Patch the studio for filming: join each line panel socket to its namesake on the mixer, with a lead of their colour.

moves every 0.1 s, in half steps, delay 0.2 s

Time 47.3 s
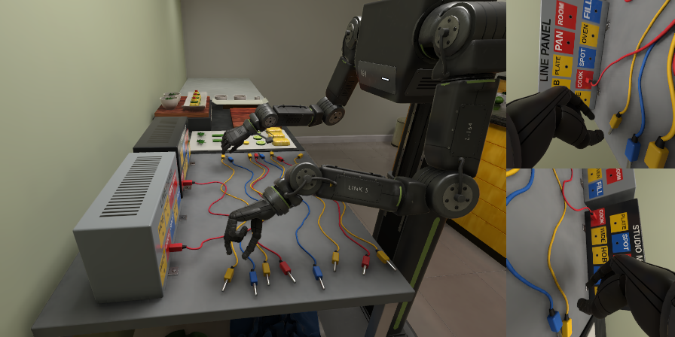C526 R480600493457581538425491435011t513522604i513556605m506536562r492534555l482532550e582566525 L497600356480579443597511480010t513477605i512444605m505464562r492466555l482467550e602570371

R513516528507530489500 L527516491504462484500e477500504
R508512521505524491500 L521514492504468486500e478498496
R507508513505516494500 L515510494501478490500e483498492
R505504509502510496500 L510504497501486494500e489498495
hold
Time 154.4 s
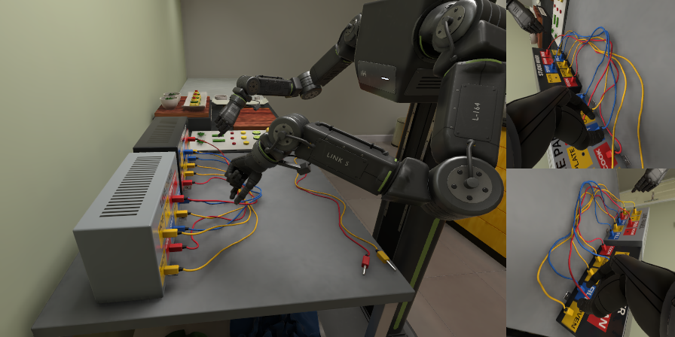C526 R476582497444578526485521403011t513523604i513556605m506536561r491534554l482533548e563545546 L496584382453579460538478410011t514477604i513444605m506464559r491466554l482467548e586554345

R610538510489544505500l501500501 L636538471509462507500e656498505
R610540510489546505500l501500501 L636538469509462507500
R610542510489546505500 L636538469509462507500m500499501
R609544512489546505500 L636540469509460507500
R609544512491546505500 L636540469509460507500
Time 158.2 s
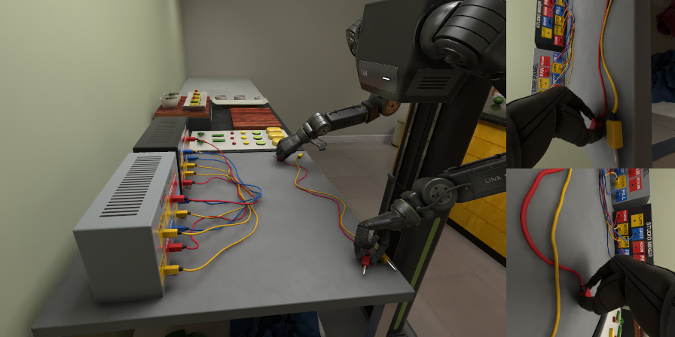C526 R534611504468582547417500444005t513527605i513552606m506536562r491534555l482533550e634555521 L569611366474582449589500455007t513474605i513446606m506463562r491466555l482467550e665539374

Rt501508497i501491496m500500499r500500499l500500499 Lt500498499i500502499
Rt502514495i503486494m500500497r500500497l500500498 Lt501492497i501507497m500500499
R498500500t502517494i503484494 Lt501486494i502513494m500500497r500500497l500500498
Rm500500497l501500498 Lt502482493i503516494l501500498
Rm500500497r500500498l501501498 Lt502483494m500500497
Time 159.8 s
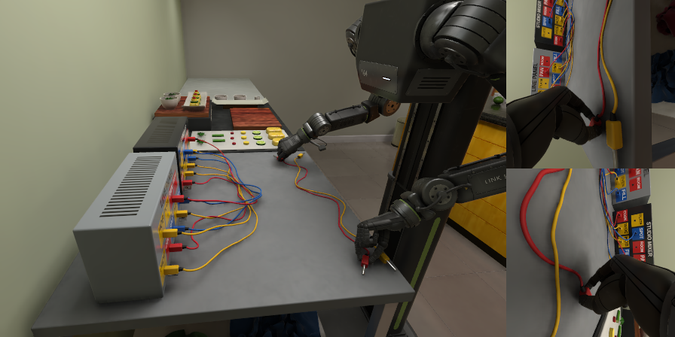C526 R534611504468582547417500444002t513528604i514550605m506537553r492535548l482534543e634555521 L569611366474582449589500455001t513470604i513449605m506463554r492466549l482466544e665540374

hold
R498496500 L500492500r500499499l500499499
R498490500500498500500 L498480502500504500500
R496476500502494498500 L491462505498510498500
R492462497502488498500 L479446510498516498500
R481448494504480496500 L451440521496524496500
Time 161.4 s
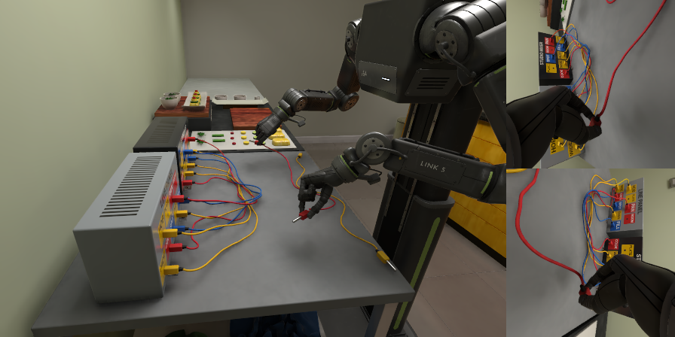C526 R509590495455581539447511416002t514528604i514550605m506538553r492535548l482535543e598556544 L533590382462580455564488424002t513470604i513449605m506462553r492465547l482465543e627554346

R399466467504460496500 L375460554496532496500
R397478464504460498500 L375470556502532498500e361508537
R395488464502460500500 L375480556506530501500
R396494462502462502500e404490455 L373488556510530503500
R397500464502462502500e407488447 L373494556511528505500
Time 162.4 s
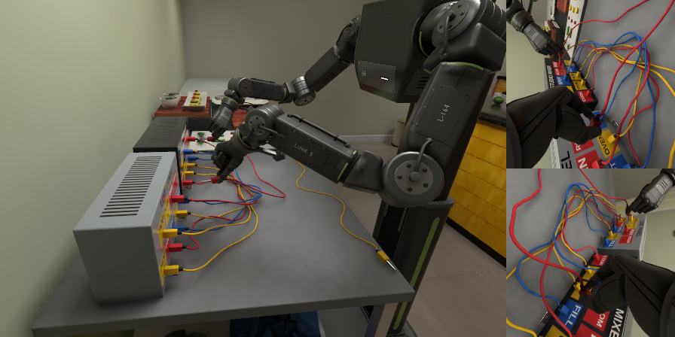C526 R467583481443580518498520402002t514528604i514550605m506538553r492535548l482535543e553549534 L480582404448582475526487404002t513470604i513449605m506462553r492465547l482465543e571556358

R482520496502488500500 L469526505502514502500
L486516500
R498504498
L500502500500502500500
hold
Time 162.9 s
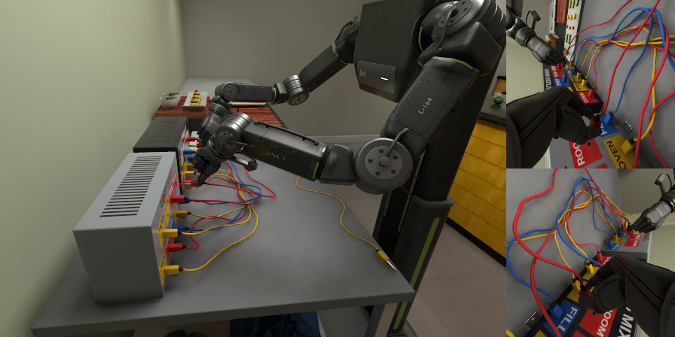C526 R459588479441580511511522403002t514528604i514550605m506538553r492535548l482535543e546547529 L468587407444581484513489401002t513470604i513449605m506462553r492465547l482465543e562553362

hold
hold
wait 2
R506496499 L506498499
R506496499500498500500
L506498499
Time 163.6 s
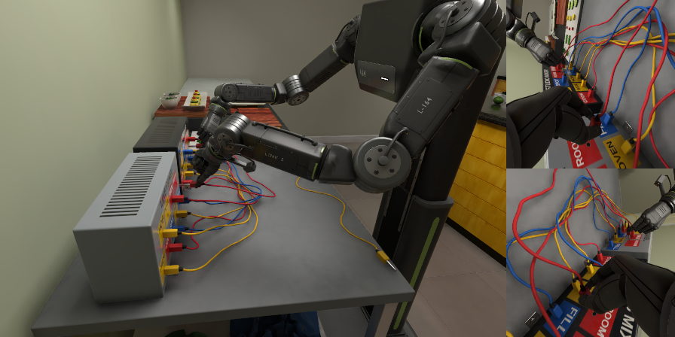C526 R459588479441580511511522403002t514528604i514550605m506538553r492535548l482535543e546547528 L468587407444581484512489401002t513470604i513449605m506462553r492465547l482465543e561553363

hold
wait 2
R502498500
R498494500500502498500t503515494i502485494r500501499l500501499 L498500496500502504500
R494492501500502496500 L492500495499502506500
R490494499500502496500 L491500495
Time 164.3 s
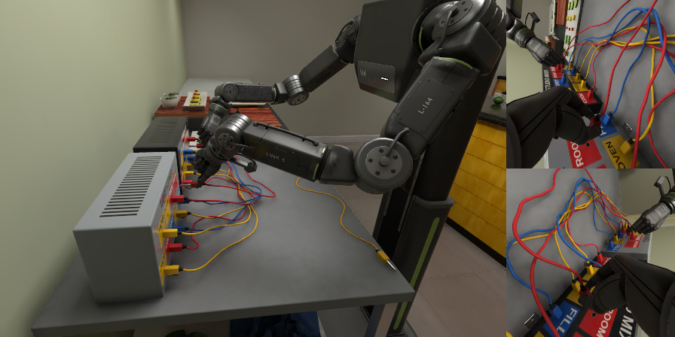C526 R459588479441580511512522403002t514528604i514550605m506538553r492535548l482535543e546547529 L468587407444581484512489401002t513470604i513449605m506462553r492465547l482465543e562553362

R488496499 L488500497
R488498499 L488500497
R490498499 L490498497
R490498499 L490498497
R492498499 L492498499
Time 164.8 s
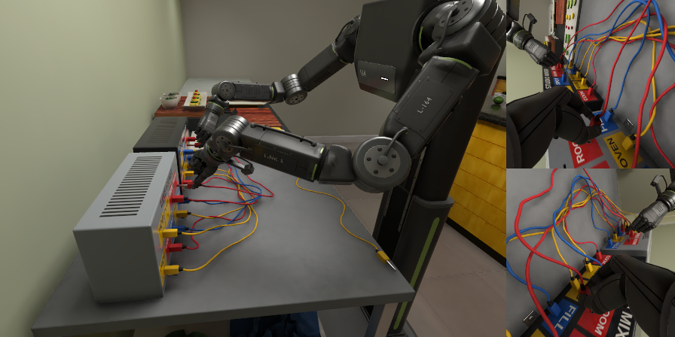C526 R457587479443581511512522403002t515529604i514550605m506538553r492535547l482535542e544546527 L466588406442580485511489401002t513470604i513449605m506462553r492465547l482465543e561552363

hold
hold
hold
hold
R498496500t501518493i502482492r500501500 L498496498t503482493i504519492r500499500
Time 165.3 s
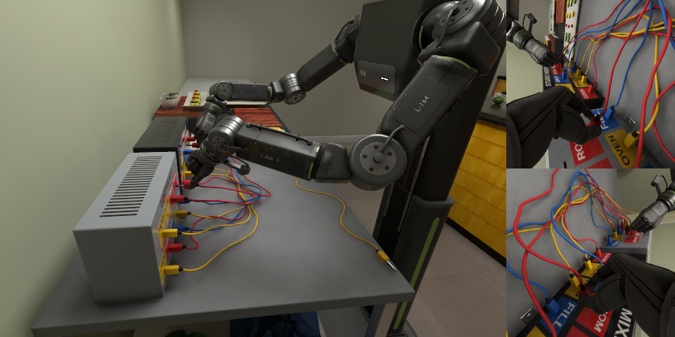C526 R455587479443581511512522403002t515529604i514550605m506538553r492535547l482535542e543546526 L464588406442580485511489401002t513470604i513449605m506462553r492465547l482465543e559551364

R492496499t502523490i504476488 L492496497t504476489i505524488
R486496498t502524489 L486496496i502525487
R484498500t503525489i505475488 L484498498t502475489i498525487
R480498500t502525489 L480500498
R474498499 L474498497
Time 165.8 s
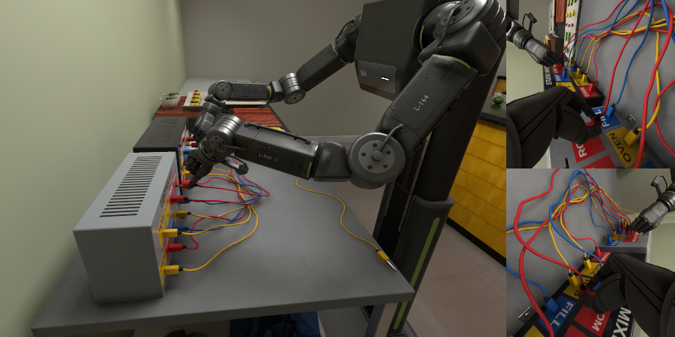C526 R454587478443582511512522403002t515529604i513549605m506538553r492536547l482535542e542545525 L463587405442580485511489401001t513470604i515449605m506462553r492464547l482465543e558551364

R470500497500502500500t501525489 L470500495t503475488i505524488
R472500497 L471500493
R470498499 L471498493
R466500498 L467500492
hold
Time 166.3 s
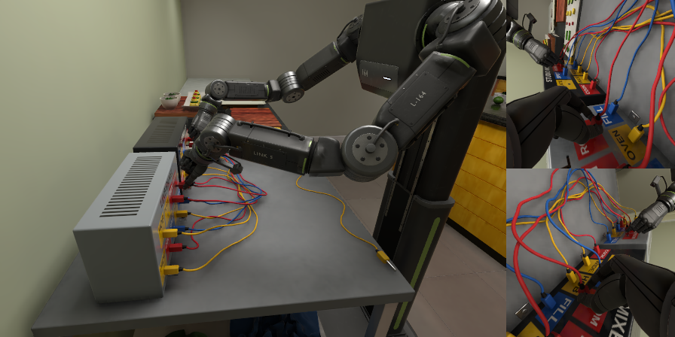C526 R451587478444582511512522403001t517529604i514550605m506538553r492536547l482535542e539544522 L460587405442580485511489401001t516470604i513450605m506462552r492464547l482465543e555549366

hold
hold
hold
hold
R484504500t495522491i504477489 L487502494t498476490i504521491
R490504501t494520492i503479490 L492502495t498478491i504519492
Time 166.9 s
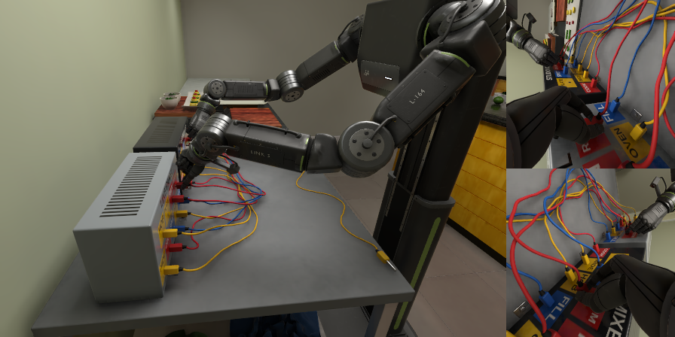C526 R450586478444582511512522403001t521530604i514549605m506538553r492536547l482535542e537543520 L458587405442580485510489401002t518471604i513451604m506462552r492464547l482465543e553548368

R498504502t494519493i503480492 L498502496t498480492i503518493
R502502502t494518493i503482492 L500500496i503517493
Rt495517494i503482493 Lt499481493i503516494
Rt496513496i501486495 L498500496t499486495i502512496
Rt499505499i497495498 Lt500495499i501504499
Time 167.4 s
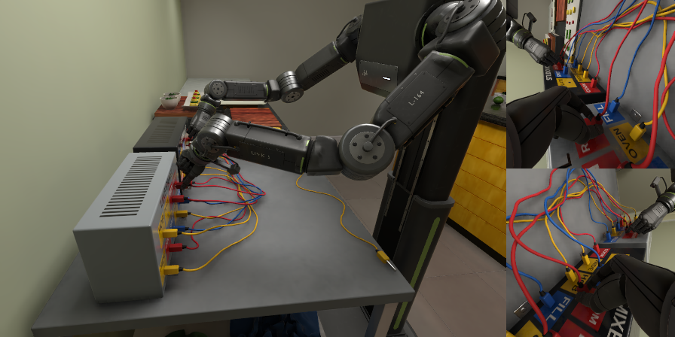C526 R451587478444582512512522403002t520529604i514549605m506538553r492536547l482535542e538544521 L459587405442580485511489401002t516471605i513450605m506462552r492464547l482465543e554548367

R502502500t500499500i496500500 L502500496t500501500i499500500
R510502501i499501500 L510502499i499499500
R522504502t500498500i499501500 L524504501t500502500i499498500
R534506504t500498499i499502499 L534504504t500502500i500498500
R540504504t493503499i500496499m499499510r500498508l501497508 L540502506t497496499i500499500m499501510r500502508l501503507
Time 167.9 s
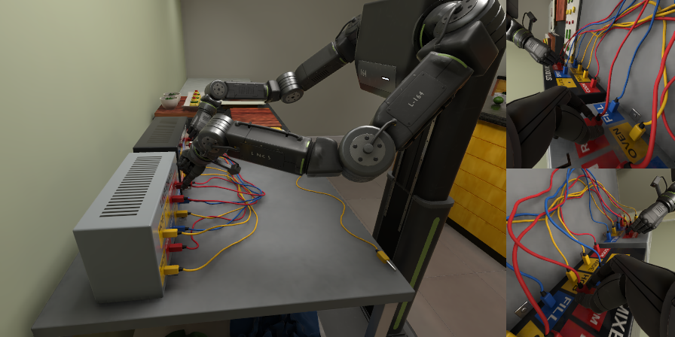C526 R451587478443582512511522403005t520527605i514551606m506538553r492536547l482535542e539544522 L459587405442580485511489401005t516473605i513448605m506462552r492464547l482465543e555549366

R532500504t494510498i501489497m499499508r500498507l501497507 Lt497494499
R516500502t496516496i503484495m500500504r500499504l501499503 Li500499500
Rt500515495i503485494m500500497r500500498l500500498 Lt499496500m500500503
Rm500500497l501500498 L498500500t501495500
R500500500t500513495m500500497l500500498
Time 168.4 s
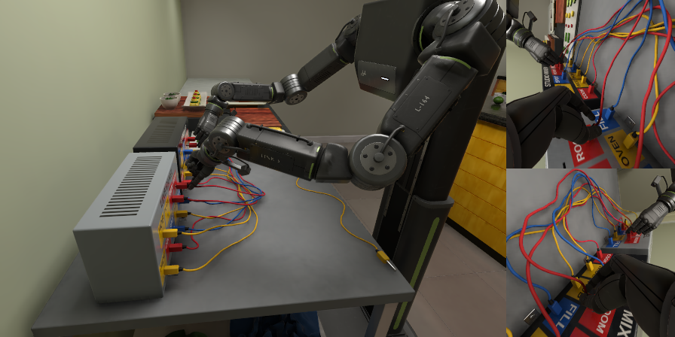C526 R457588479443581512511522403000t514531604i514546604m505536560r492534553l482533549e544546526 L464588406442580485511489401003t512470604i513446605m505463562r492466555l482468549e559552364

R498500500m500500497r500500498l500501498 L498498500t500494500i500499500
R492500499i501486494l500500498 L494498499t500494500
R484500496m500500498r500500498l500501498 L488498499t500493499
R476500495m500501498r500501498 L482500498t500493498i500503500
R470498497 L478500500t500487495i501510498m500500498r500500499l500499499
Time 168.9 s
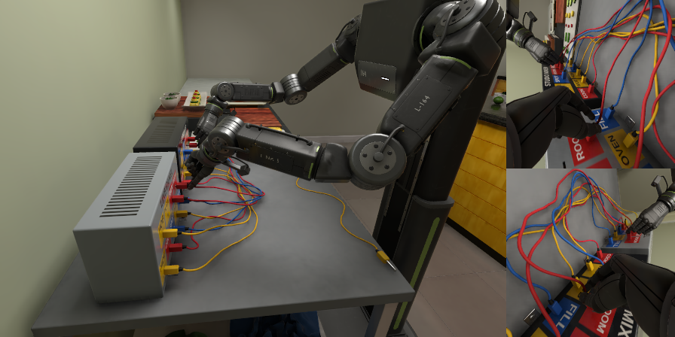C526 R456588479443582512511522403000t515531604i515546605m505537555r492534550l482533545e543546526 L464588406442580485511489401001t513467606i513445605m505463562r492466555l482468550e559551364

R466500496l500501499 L476502499t500482492i502515495m500500497r500500497l500500498
R462500498r499501499 L474502499t499480492i502515495l501500498
Lm500500497l501500498
R466502500 Lr500500498l501500498
R476504499 L478504500m500500497r500500498l500500498
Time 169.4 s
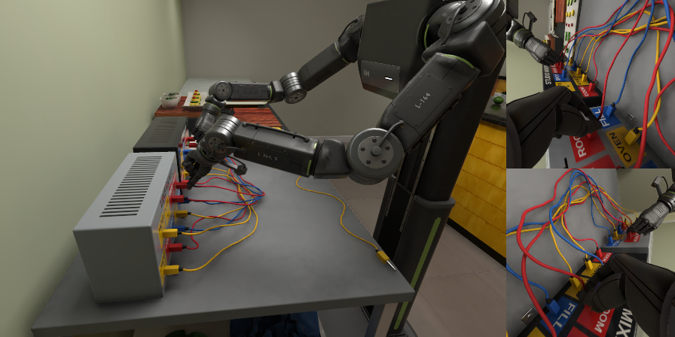C526 R455588478444582512512522403000t518532603i516546604m505537553r492535548l482535543e541545523 L462587405442580485511489401000t517464605i514450604m505463560r492466553l482467548e556550366

Lr500500498l500500498
hold
Lm500500498r500500498l500499498
R488504501t497511496i501489495m500500501 L486502500t497483493i501511496l500500499
R500504502t496503499i500497499m500499504r500500502l501499502 L500502502t496495497i500504499m500500502r500500502l500500501
R506504503t495494501i499507501m500501506r501497505l501499504 L506502503t496508499i499496500m500502504r499500504l500501503
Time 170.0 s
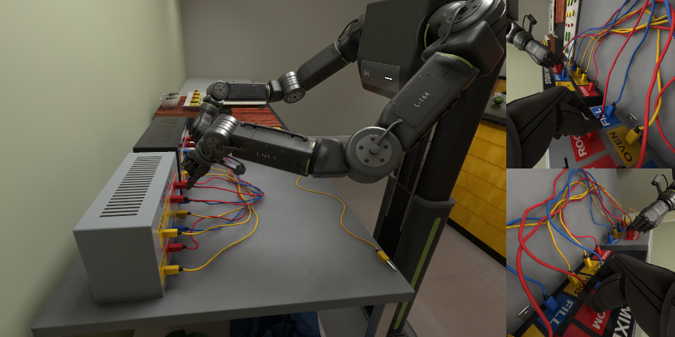C526 R453587478444582512512522403000t518531603i515545604m505537553r491536547l482535543e539544521 L462588405442580485510489401000t517465605i514451604m505463556r492466550l483467545e555549366

R506502503t495491501i498511501m500499508r500499505l501498506 L506502503t496512499i499493501m500500506
R508496501t495491501i498512501r500499503 L508498503t496513499i499492501r500500502
R512484501t497492500i497508500m500499504r500500502 L510488501t496512499i499493501m500499503r500500502l500500501
R526472503t499497500i499502500r500500502 L520478500502498502500t498506500i500498501l500500501
R541464509498502500500t501500500i499499500l500500501 L528470499502496502500t500500501r500500502l500500501
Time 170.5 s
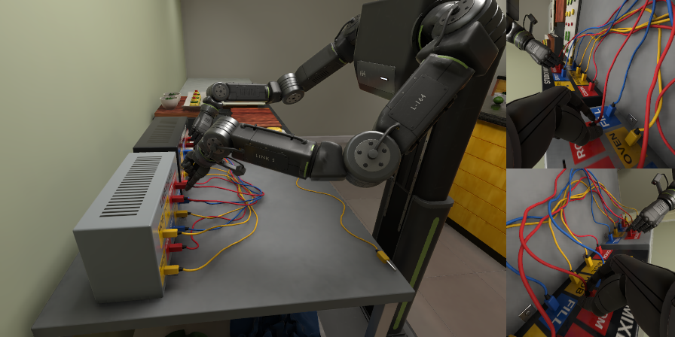C526 R452588479444582512511522403009t513524604i514555605m505536561r492534552l483533548e541545524 L461588406442580485511489401007t514474604i513445605m505464561r491466553l482468547e557551365

R562468517494508501500t501502500r500500502l500500501 L539470496504492502500t501498501i500501500l500500501
R585478528488514501500 L551472492506486501500l501500501
R605492536486522502500t500501500 L564480487508478503500r500500501e561530477
R620500542486530502500 L577488480510470503500l500500501e577538478
R624508542488536503500 L585496477512466503500
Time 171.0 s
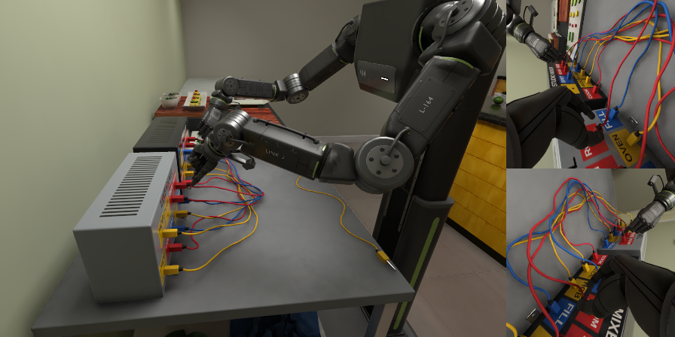C526 R462583481443582512507519402011t513522604i513556605m505536562r492534555l482533550e548547532 L467583405442580484515491402012t512478605i513443606m505464562r492466555l482468549e562552361

R618512539490540503500e621514556 L589502474510464503500
R603514534491544505500 L589506474509462505500
R587518528496546504500 L590508472508460505500
R576518523498548504500 L589510474508460505500
R570518520498548502500 L589512474506460503500
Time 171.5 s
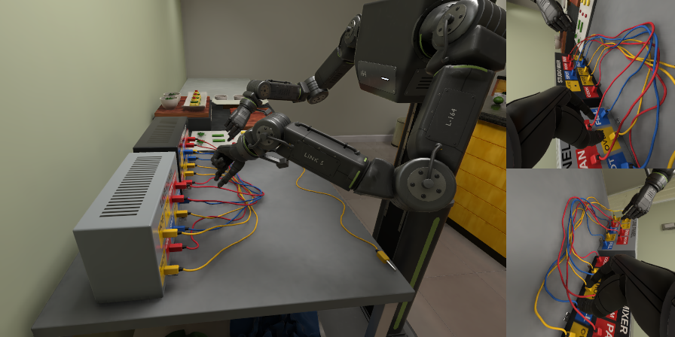C526 R485584490445581518482510402011t513523604i513556605m505536562r492534555l482533550e572550546 L484582401445580476538499407012t513478605i513444605m505464562r492466556l482468550e580560357

R566518521498550504500 L591514474504460502500
R566518521500550504500 L591516474502460500500e606524538
R566518521500550504500 L593520474502460500500
R564518521500550502500 L594524472500458498500
R564520521500550502500 L594526472500458498500
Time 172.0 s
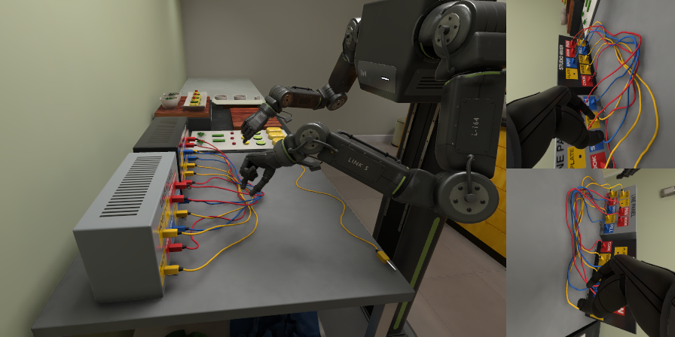C526 R500588495452581534450507414011t513523604i513556605m505536562r492534555l482533550e591556543 L503585395451580465562504422012t513478605i513444605m505464562r492466556l482468550e602566360

R564520521500550502500 L592524472500458498500
R564520521500550502500 L591524474500458498500
R564520521500550502500 L593524474500458498500
R564520519500550502500 L593526474498460498500
R564520521500550502500 L593526474498460496500e593470553
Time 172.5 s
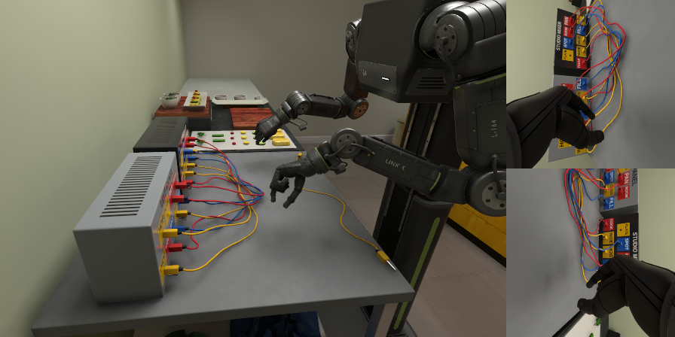C526 R514592500466581548423505436011t513523604i513556605m505536562r492534555l482533550e610562531 L522589389464581454582504443012t513478605i513444605m505464562r492466556l482468550e625567370

R564520521500550502500 L591526474500460496500e584464542
R562520521500548502500e556492450 L592528472500458498500e576460527
R562520519500548502500e543488475 L592528472500458498500e572458524
R562520521500548502500e536486486 L591526474500458498500e567456516
R562520523500550502500e529486489 L589524474500460498500e558456504
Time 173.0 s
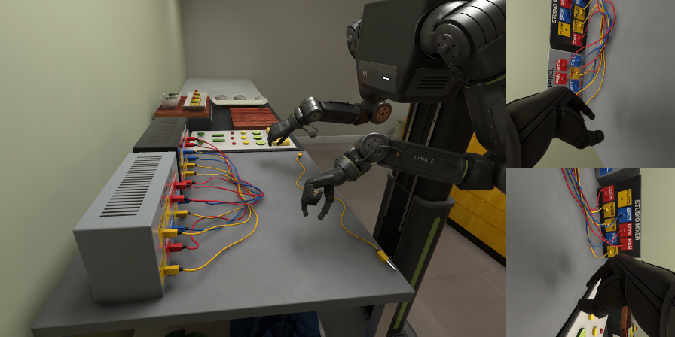C526 R527596505483581556406503467011t513523604i513556605m505536562r492534555l482533550e625562516 L542595383480582446595503469012t513478605i513444605m505464562r492466556l482468550e644560380

R560520523500550502500e530488479 L589524474500460498500e551456496
R560518523500550502500 L590526472500460498500e549456508
R560518523500550502500 L590526472500458496500e546458505
R560518523500548502500e539486438 L588524472500460496500e540460506
R558520523500546502500e536486432 L581522475500462498500e534464504
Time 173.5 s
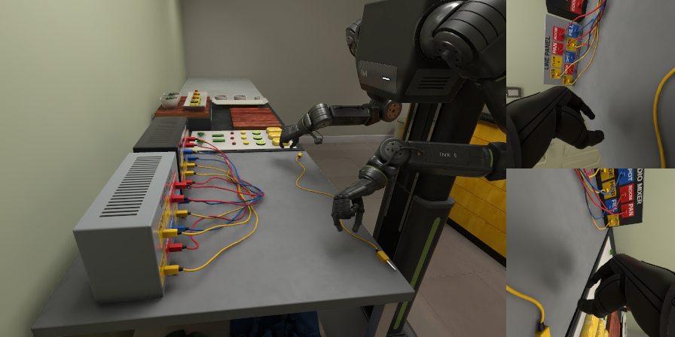C526 R541600510502581558400501502011t513523604i513556605m505536562r492534555l482533550e632559512 L561600377497582443600502498012t513478605i513444605m505464562r492466556l482468550e657551381

R550516520500540502500 L567518479500470498500e525470497
R539512514500530502500 L550514483500476498500e515480490
R523508511500520500500 L529508489e507488489
R511506505 Le503496492
L504502498
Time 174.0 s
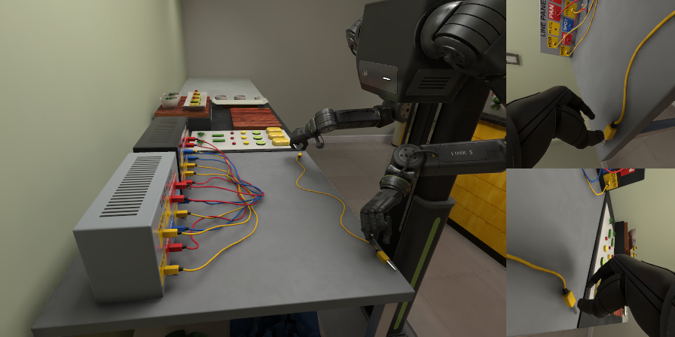C526 R553604514518582554405499532011t513523604i513556605m505536562r492534555l482533550e639557501 L578604372512582445597501523012t513478605i513444605m505464562r492466556l482468550e663544381

L500500500500498500500
R498500500500500500500
hold
hold
hold
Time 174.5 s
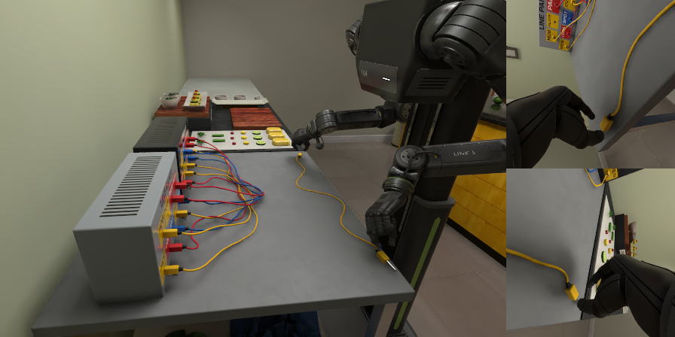C526 R554604515521582554407500536011t513523604i513556605m505536562r492534555l482533550e640557499 L580605371514582445597501526012t513478605i513444605m505464562r492466556l482468550e664543380

R498500502 L496500502
R496500502 L494500501
hold
hold
hold
R498510500 L498508496
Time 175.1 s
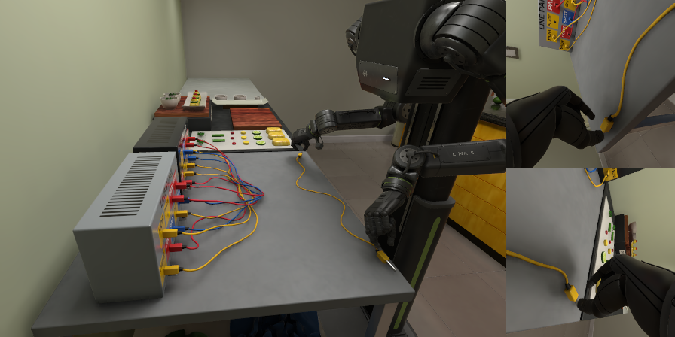C526 R554604515520582554407499536011t513523604i513556605m505536562r492534555l482533550e639557499 L579605372514582445597501526012t513478605i513444605m505464562r492466556l482468550e664544381

R498520498 L497518490498502498500
R498528498500502500500 L495526489
R498532498 L497530492
R498528500 L496528498
R498524500 L498524500
hold
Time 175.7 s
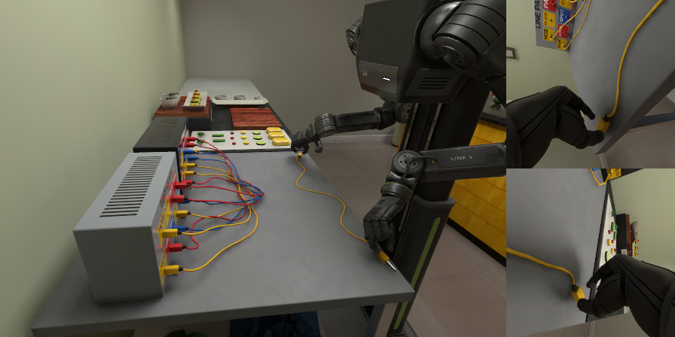C526 R554608514521582553407499537011t513523604i513556605m505536562r492534555l482533550e639557499 L579608370515582444597500525012t513478605i513444605m505464562r492466556l482468550e662545380

hold
hold
Rt500502500i500497500 Lt500496500i500503500
R500502500t500504500i500495500 L500502500t500494500i500505500
Rt500504500 Lt500494500i500505500
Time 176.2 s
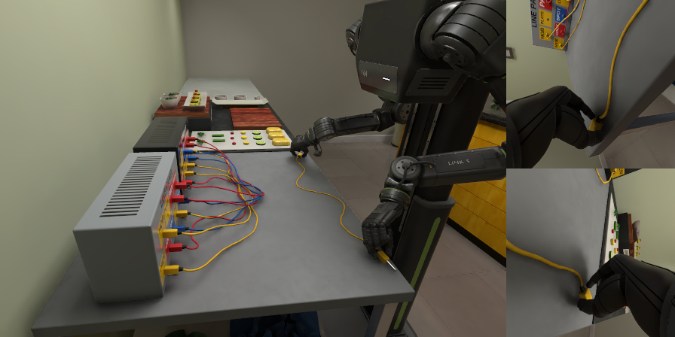C526 R554611514521582553407499537011t513523604i513556605m505536562r492534555l482533550e638558498 L579611370514582444597500525012t513478605i513444605m505464562r492466556l482468550e662546380

Rt500504500i501495500 Lt500494500i501506500
Rt500504500i501495500 Lt500494500i501506500
Rt500504500 Lt500496499i500504499
Rt500505499i500494498m500500499 Lt501490496i501510496m500500498r500500498l501499499
Rt501511496i502488495m500500498r500500498l500500498 Lt502484493i503515493m500500497l501499498
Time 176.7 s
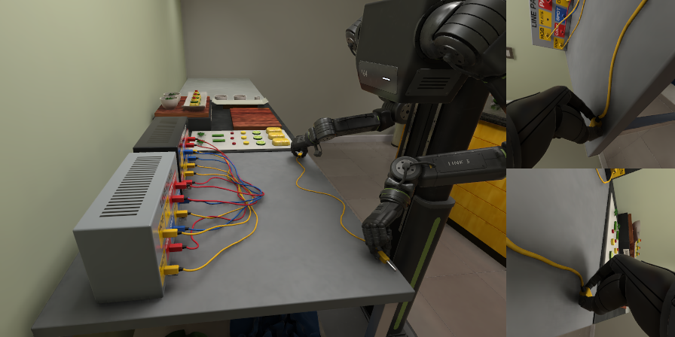C526 R554611514521582553407499537004t513527605i513551606m505536562r492534555l482533550e638558498 L579611370514582444597500525003t513472605i513449606m505464562r492466556l482468550e662546380

Rt502516494i503484493m500500497 Lt502483493i503516493r500500497
Rr500500497l501500498 Lt502483494i503516494m500500497l501500498
Rt502517494i503484494m500500497l501500498 Lm500500497r500500498l500500498
Ri502484494m500500497r500500498 Lr500500498
Rr500500498l500500498 Lm500500497r500500498l500500498
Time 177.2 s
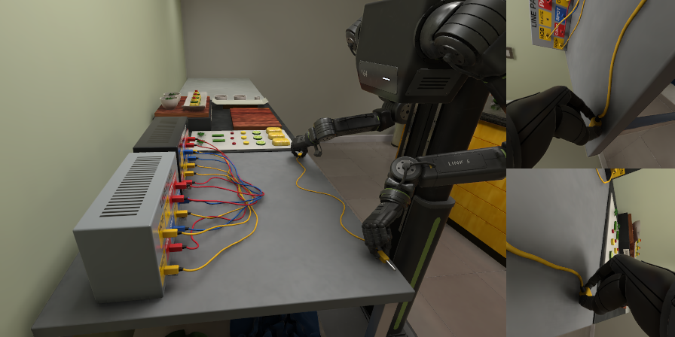C526 R554611514521582553407499537002t513528604i515549605m505536560r492534553l482533548e638558498 L579612370514582444597500525002t513471604i514450605m505463559r492466553l483467547e662546380

R498504500m500500497r500500498l500500498
Lm500500498r500500498l500499498
R498498502t504516494m500500497r500500498l500501498 L498498500m500500498r500500498
R498492502500498498500 L498492500
R498480502500494498500 L498482502500504500500m500499498r500499498l500499499
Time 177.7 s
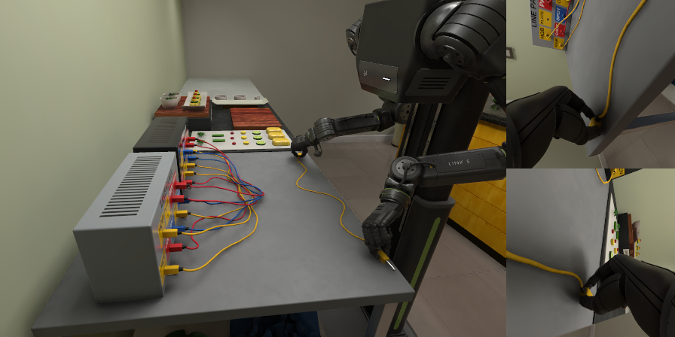C526 R554611514521582553407499537002t512528604i515549605m505537555r492534550l482533545e638558498 L579611370514582444597500525001t513471604i514449605m506463555r492466550l482466545e662546380

R500466500500486498500m500501499r500501499l500501499 L498470502500510498500
R494456495500476498500 L494462501498518498500
R485454486500466498500 L486456500498526496500e501482452
R469458474500458498500m500501499r499501499l500501499 L468456502496532496500t503484494r499499499l500500499e489492440
R450462460500454498500 L447460504497538494500
